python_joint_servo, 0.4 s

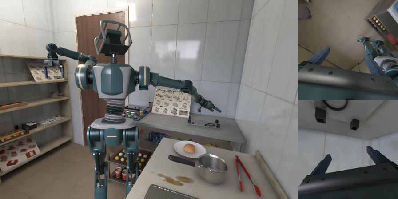R joints -27 81 -1 55 28 -48 -95, 225 -897 139, -7 -85 -51, 97 6 -23, 110. L joints 110 0 58 122 55 104 48, 154 472 425, 0 0 -100, 0 -100 0, 110. Torso joints 480. Base. Camera -1039 -165 519, 97 -8 -22, -8 -100 3
right.servo_j([-0.470, 1.414, -0.021, 0.967, 0.487, -0.841, -1.652])
right.gripper.move(0.110)
left.servo_j([1.923, 0.006, 1.016, 2.131, 0.964, 1.808, 0.829])
left.gripper.move(0.110)
torso.move(0.480)
base.move(0.000, 0.000, 0.000)

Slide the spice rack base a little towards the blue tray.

right.servo_j([-0.567, 1.366, 0.179, 0.927, 0.611, -0.936, -1.629])
left.servo_j([1.923, 0.006, 1.015, 2.130, 0.964, 1.808, 0.830])
